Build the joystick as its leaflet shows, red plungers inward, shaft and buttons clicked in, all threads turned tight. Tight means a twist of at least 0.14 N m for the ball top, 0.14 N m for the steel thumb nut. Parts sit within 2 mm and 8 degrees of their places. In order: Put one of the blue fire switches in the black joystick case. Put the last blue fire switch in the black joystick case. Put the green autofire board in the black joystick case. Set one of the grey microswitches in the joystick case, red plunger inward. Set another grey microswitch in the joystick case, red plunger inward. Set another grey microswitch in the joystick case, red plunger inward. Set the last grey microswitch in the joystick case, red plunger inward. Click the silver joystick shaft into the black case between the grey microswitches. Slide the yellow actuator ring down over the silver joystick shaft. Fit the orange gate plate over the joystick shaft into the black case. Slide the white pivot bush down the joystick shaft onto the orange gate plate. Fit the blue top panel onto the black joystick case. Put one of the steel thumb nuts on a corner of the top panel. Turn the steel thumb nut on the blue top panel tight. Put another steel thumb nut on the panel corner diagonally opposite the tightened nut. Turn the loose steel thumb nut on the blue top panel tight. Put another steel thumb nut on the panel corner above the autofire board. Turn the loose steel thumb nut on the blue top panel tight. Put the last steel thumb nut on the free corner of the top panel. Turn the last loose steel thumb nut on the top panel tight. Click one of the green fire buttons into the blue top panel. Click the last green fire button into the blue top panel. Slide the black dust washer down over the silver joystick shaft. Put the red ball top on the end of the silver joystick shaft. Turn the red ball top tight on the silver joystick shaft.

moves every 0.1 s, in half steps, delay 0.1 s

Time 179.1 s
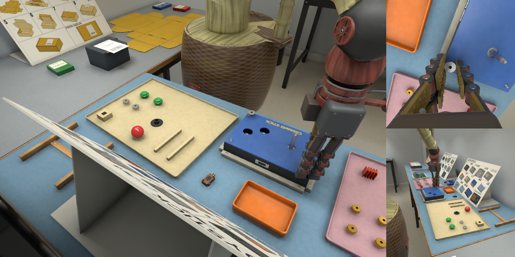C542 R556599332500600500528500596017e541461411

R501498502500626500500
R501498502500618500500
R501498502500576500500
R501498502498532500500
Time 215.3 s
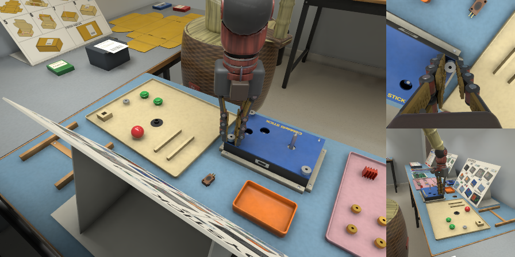C542 R519599357500600501401500517017e523450426

R501496504500626500500
R501496504498626500500
R501496504498626500500
R501496504500626500500
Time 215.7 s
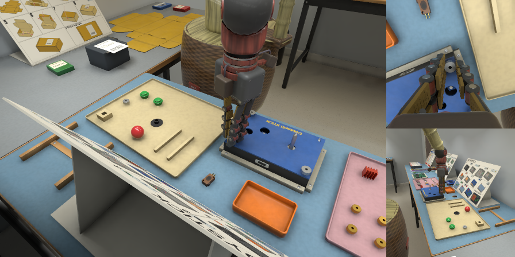C542 R520599357500600500462500592017e523450426

R501496504500628498500
R501496504498628500500
R501496502500626500500
R501496502500626500500
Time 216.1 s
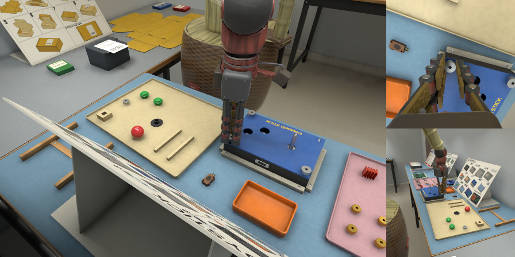C542 R520599357500600500538500592017e524450426

R501496502500626500500
R500496502500618500500
R500496502500578500500
hold
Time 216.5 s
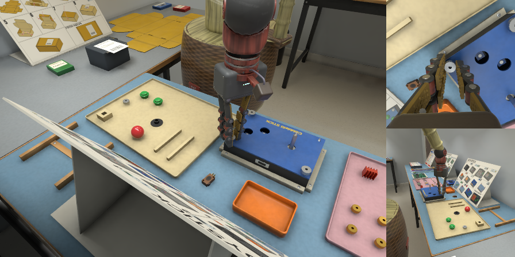C542 R520599357500600500595500530017e524450426

hold
hold
R499496504500496500510
R499496504500494500508
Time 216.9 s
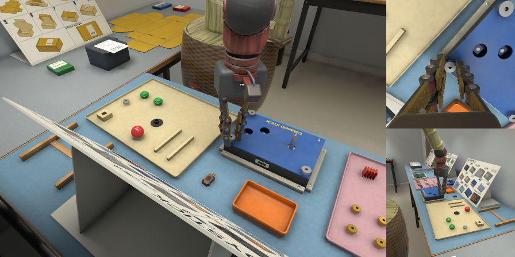C542 R520599357499600500599500517017e524450426

R499496504500494500500
R499496504500488500500
R499496504500450500500
R501496502500406500500
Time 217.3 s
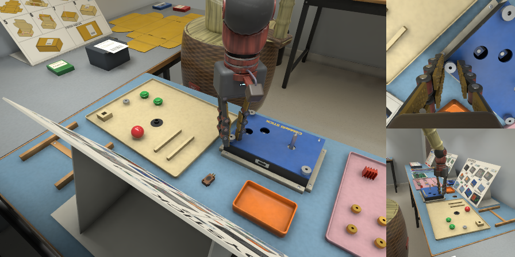C542 R520599357500600500597500525025e524450426

R501496502500378500500
R501496502500372500500
R499496504500374500500
R499496504500374500500
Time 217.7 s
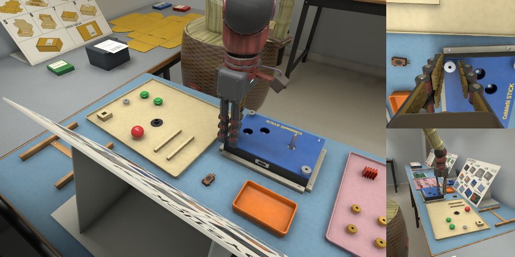C542 R520599357500600500546500589025e524450426

R499496504500374500500
R499496504500374500500
R499496504500374500500
R500496502500372500500
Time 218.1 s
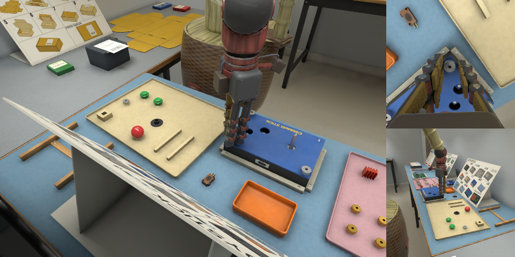C542 R520599357500600500460500592025e524450426

R500496502500372500500
R498498501500374500500
R498498501500374500500
R500496502500374500500
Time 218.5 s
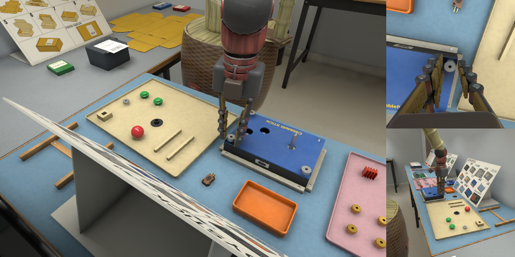C542 R519599357500600500403500526025e523450426

R500496502500372500500
R500496502500380500500
R500498502500412500500
R501496502500448500485
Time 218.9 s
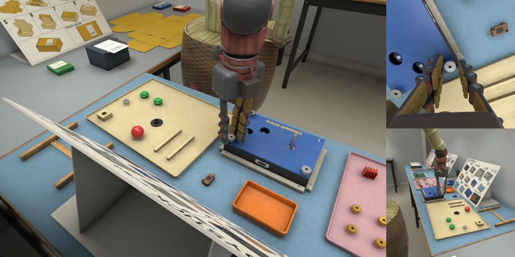C542 R519599357500600501420501440025e523451426

R501496504500482500500
R501496504500500500500
hold
R500498502500510500500
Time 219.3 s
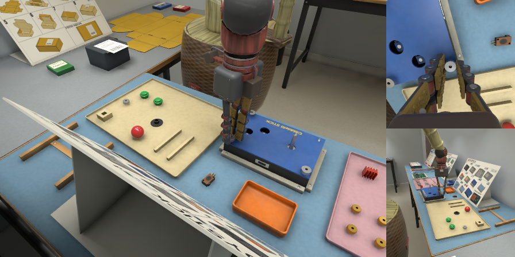C542 R519599357500600501425501434018e523450426

R499498504500550500500
R499498504500596500500
R499498504500622500500
R499498504500626500500
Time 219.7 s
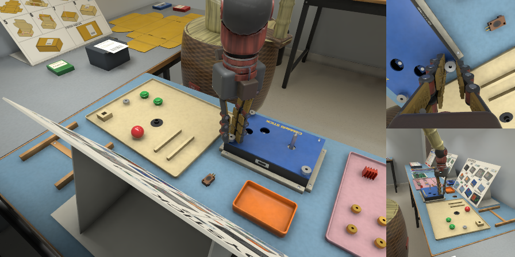C542 R519599357500600501404501473017e523451426

R499496504500626500500
R499496504500628500500
R499496504500628500500
R499496504500626500500
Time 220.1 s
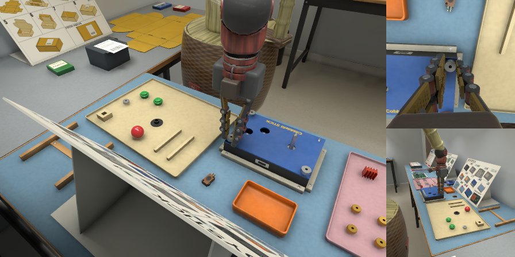C542 R520599357501600500419500558017e523450426

R499496504500626500500
R499496504500626500500
R499496504500628500500
R499496504500628500500
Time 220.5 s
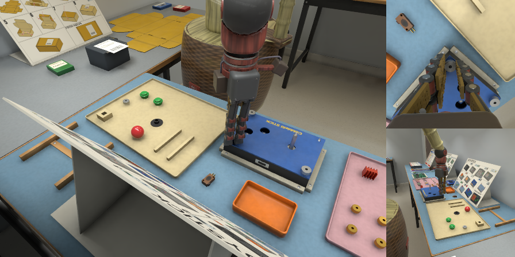C542 R520599357501600500505500600017e523450426

R501496504500628500500
R501496504500626500500
R501496504500622500500
R499496504500608500500
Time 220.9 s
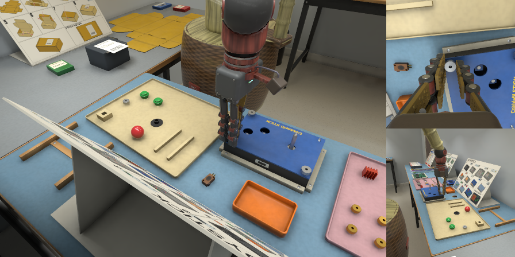C542 R520599357500600500580500560017e524450426

R501496504500568500500
R501496504500528500500
R501496504
hold
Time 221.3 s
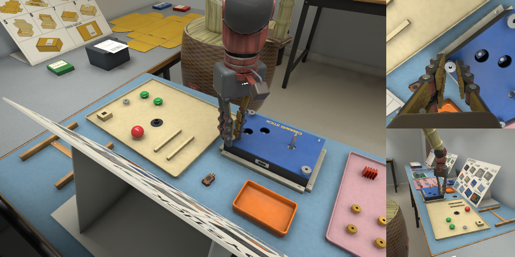C542 R520599357500600499594500534017e524450426

R501496504500502500500
R501496504500514500500
R501496504500526500500
R501496504500522500500
hold
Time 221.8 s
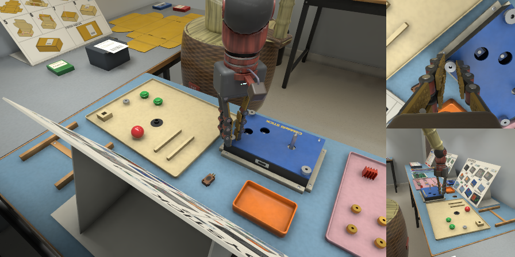C542 R520599357500600499597500523017e524450426

hold
R501496504502502500510
R501496504502500500508
hold
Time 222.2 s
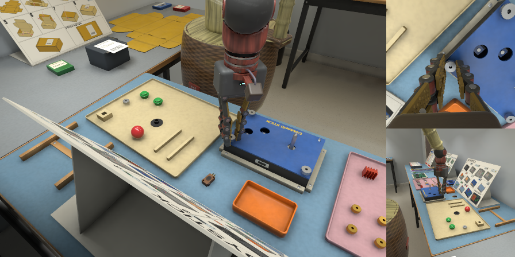C542 R520599357499600499598501520017e524450426

hold
hold
hold
hold
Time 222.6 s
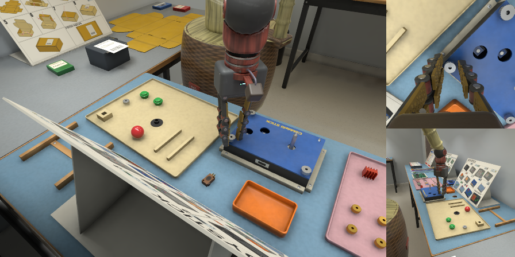C542 R520599357499600500598501521025e524450426

hold
R495478505498494500500
R487460511498484500506
R465454526500458500500
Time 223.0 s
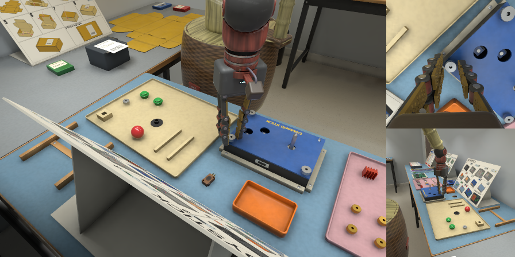C542 R519596357500600499597501526025e523448429

R444466544502430500500
R428480550500416500500
R425490552500412500500
R427496552501410502500
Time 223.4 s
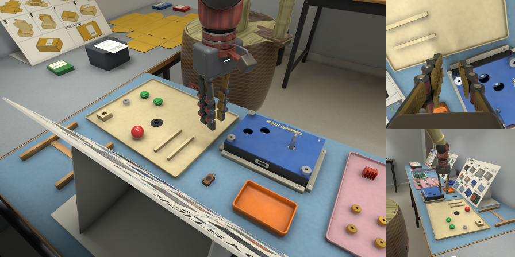C542 R507591365500600499575500566030e520445435

R427496552501408502500
R427496554501408502500
R425496552500410502500
R427498552501410502500
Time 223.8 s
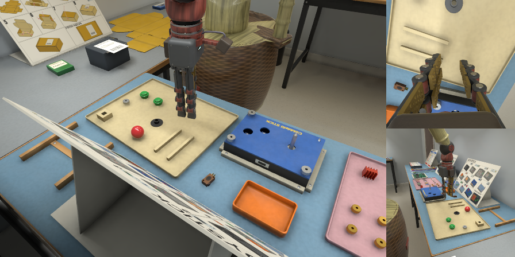C542 R493591376500600499521500598031e514442441

R425496552501408502500
R425496552501408502500
R427496552500410502500
R427498552501410502500
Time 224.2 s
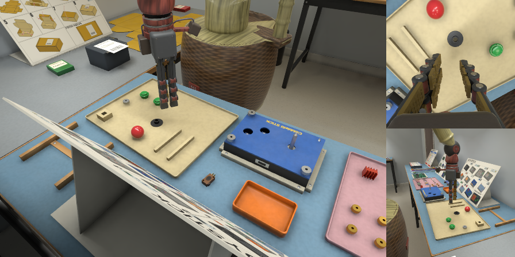C542 R476591387501600499451501587031e507441447

R427496552501408502500
R425498552501408502500
R425498552500410502500
R425502554501410502500
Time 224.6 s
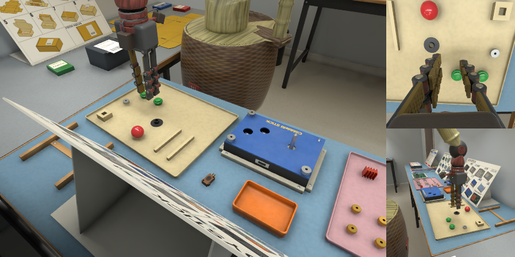C542 R462591396501600499412501548031e502441450

R427510552501410502500
R430528549501414502500
R438546544500424502500
R457554531500448502500
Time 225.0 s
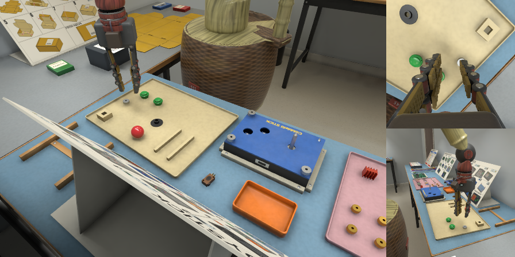C542 R446597407501600500402501482031e492444452

R480550516501472502500
R495530505
hold
hold
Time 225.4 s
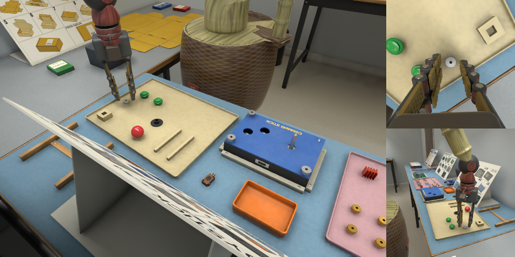C542 R444604409501600500405501470031e487448449

hold
R500512500
R498524500
R500522500
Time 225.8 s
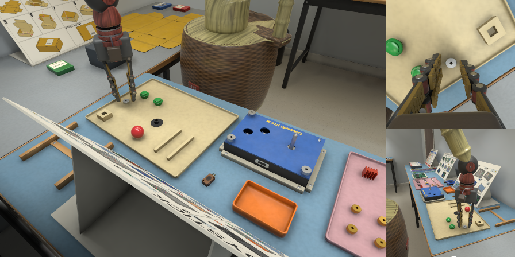C542 R444606409500600500404500470031e487449449

hold
R501498502498500501500
hold
hold
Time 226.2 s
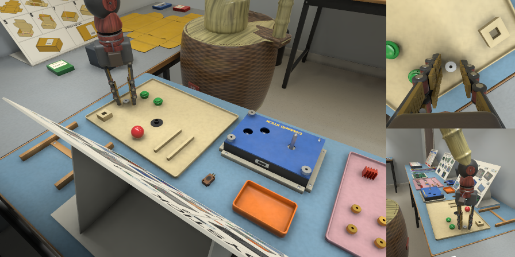C542 R444608409500600500405500470031e486450447

R498496501500500500479
hold
R500498502
hold
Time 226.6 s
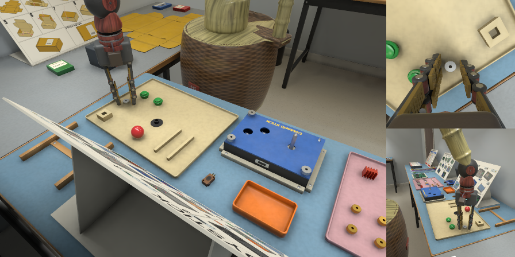C542 R444608408500600500405500470031e486450447

hold
hold
hold
hold
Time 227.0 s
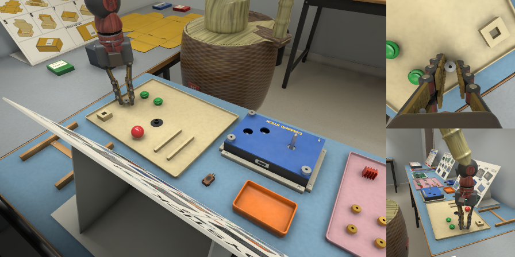C542 R444608409500600500405500470018e486450447

hold
hold
hold
hold
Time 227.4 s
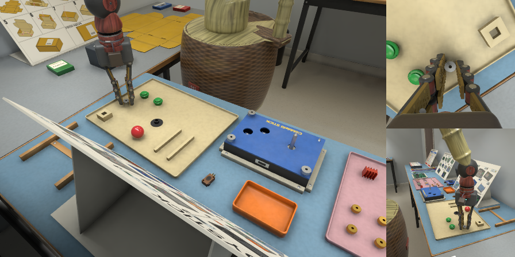C542 R444608408500600500405500470017e486450447

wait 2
R501472502
R506444501500496500500
R517412496500490500500
R533398490500480500500
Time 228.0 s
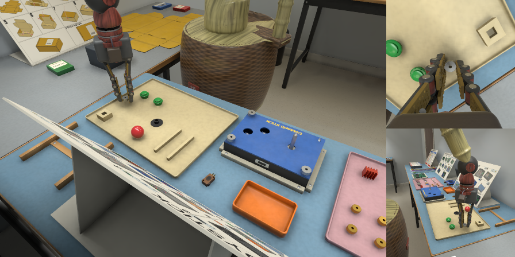C542 R444603408500600500405500469017e488447450

R559402477500462500500
R586422468500444498500
R605452458502432499500
R614476454500424498500
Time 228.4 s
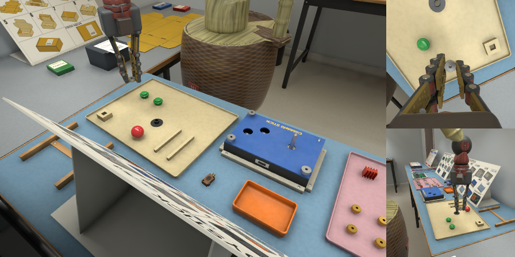C542 R455585404499600500415499447017e503438458

R621494454500422498500
R621498454499420496500
R621498454499420496500
R621498454499420496500
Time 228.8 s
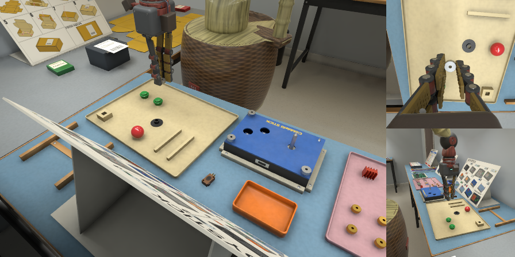C542 R479582394499600501454500411017e512436458

R623498454499422498500
R623498454499422498500
R623498454499420498500
R620498455500420498500
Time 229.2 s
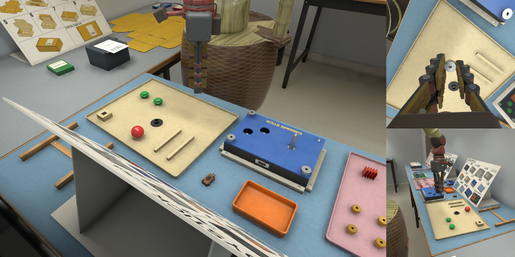C542 R503582384499600500507500400017e520436454

R620498455500420498500
R621498454499420496500
R623498452499420496500
R623498454499422496500
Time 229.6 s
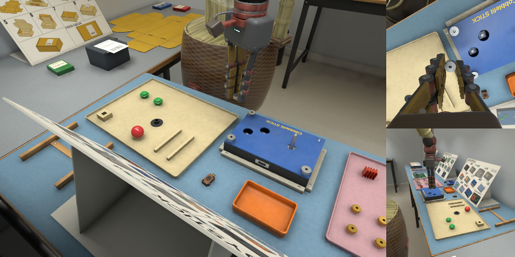C542 R527582374499600501559501419017e527438448

R623498454500422498500
R620500455499422498500
R618508455499422498500
R611520459499426498500
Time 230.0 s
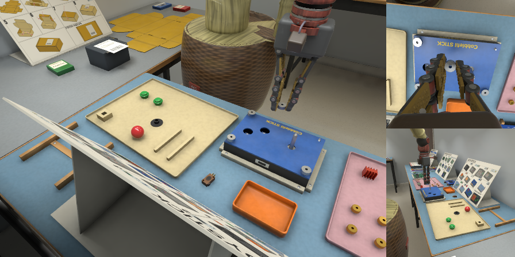C542 R551582364499600501593501462017e536441440

R591542467500440498500
R568556476500456498500
R538554487499474496500
R517540496497488497500
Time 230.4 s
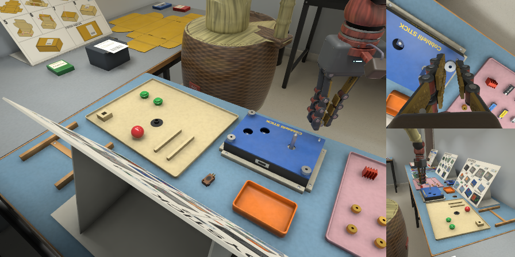C542 R570590357499600501600501504017e546448429

R503524503499496498500
R501514504
hold
hold
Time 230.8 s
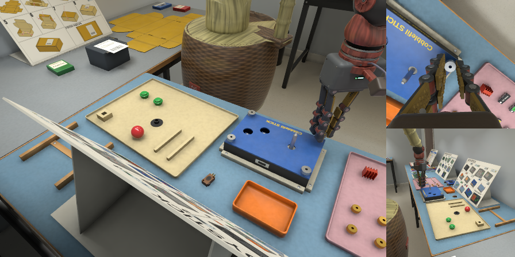C542 R572596356500600501600499510017e548452426

hold
R500498502
hold
R500500502
R500500502
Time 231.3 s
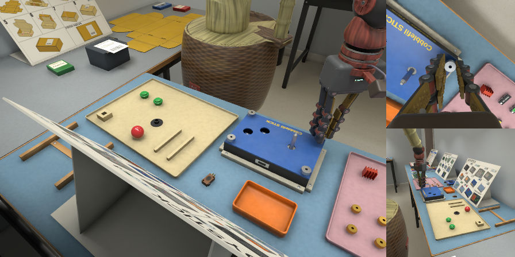C542 R572597356500600501600500510017e548452425

R499502504
R499502504
R499504504
R500504502
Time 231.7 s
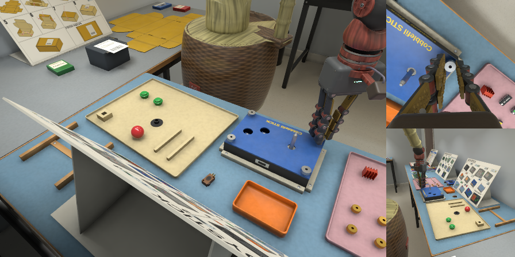C542 R572598356500600501600500510017e548453425

hold
hold
R500500502498550500500
R500500502500600500500
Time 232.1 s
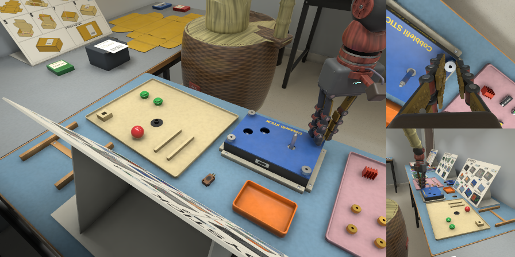C542 R572598356500600501600500507017e548453425

R500500502500626500500
R500500502500626500500
R500500502500628500500
R500500502500628500500
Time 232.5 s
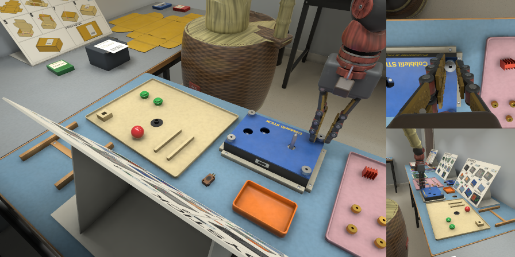C542 R572598356500600500571500429017e548453425

R500500502500628500500
R500500502500628500500
R500500502500628500500
R500500502500628500500
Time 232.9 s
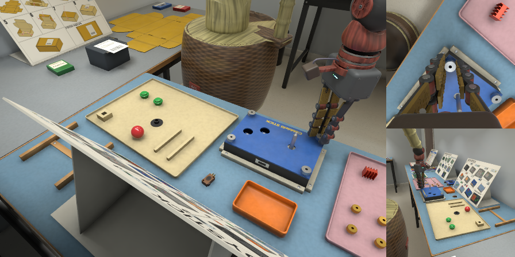C542 R572598356500600500500500400017e548453425

R500500502500628500500
R500500502500628500500
R500500502500628500500
R500500502500628500500
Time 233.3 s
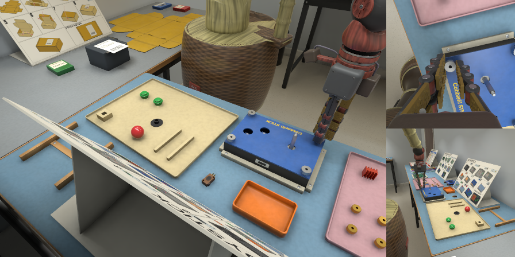C542 R572598356500600500422500437017e548453425

R500500502498630500500
R500500502498630500500
R500500502498628500500
R500500502500628498500
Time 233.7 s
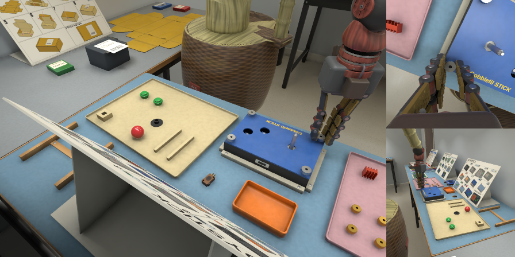C542 R572598356499600500402499522017e548453425

R500500502500628500500
R500500502498628500500
R501500502498628500500
R501500502500628500500
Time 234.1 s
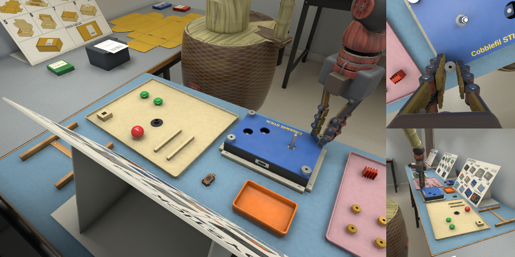C542 R572598356500600501456499590017e548453425

R500500502500628500500
R500500502500628500500
R500500502500628500500
R500500502500620500500
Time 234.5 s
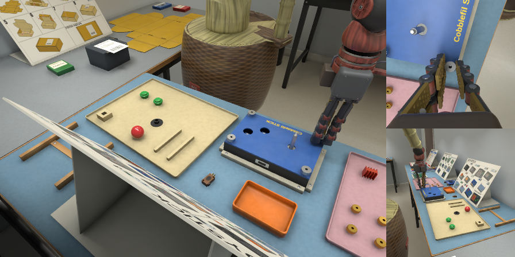C542 R572598356500600501552499585017e548453425

R500500502500582500500
R500498502500538500500
hold
hold
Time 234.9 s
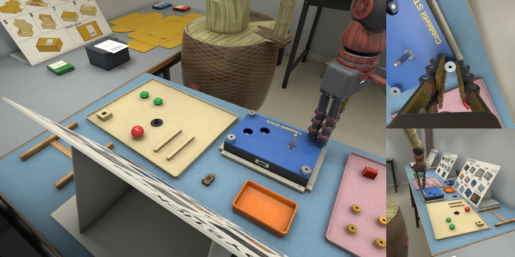C542 R572598356500600501585500552017e548453425

R500500502500496500510
R500500502500492500508
hold
R500498502500490500500
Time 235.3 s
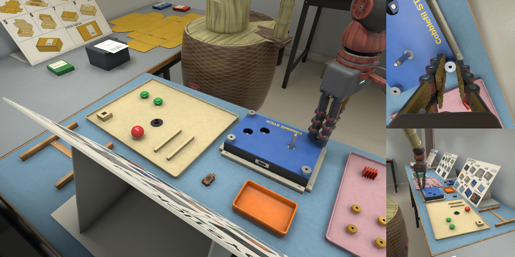C542 R572599356500600501584500554018e548453424

R501496504498450500500
R501494506498404500500
R501496506500380502500
R499496504500374502500
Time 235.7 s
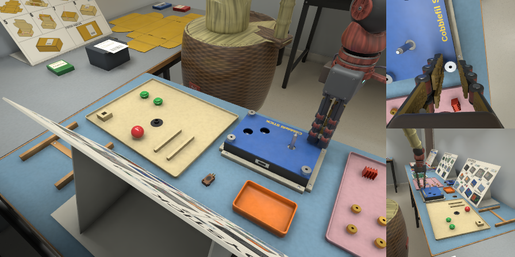C542 R572599356500600500562500579025e548453425

R500498502500374500500
R498496501500374500500
R499496504500374500500
R499496504500372500500
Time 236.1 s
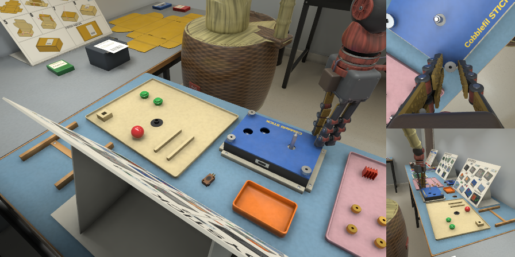C542 R572599356500600500467500594025e548453425

R499498504500372500500
R500496502500374500500
R500496502500374500500
R500496502500374500500
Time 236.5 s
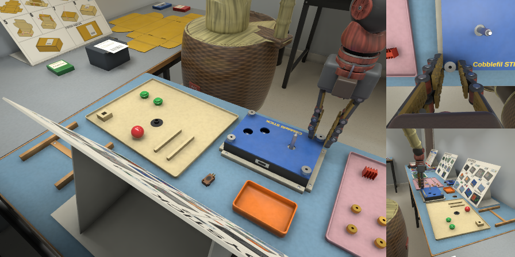C542 R572599356500600500410500543025e548453425

R500498502500374500500
R500496502498374500500
R500496502498372500500
R500496502500372502500
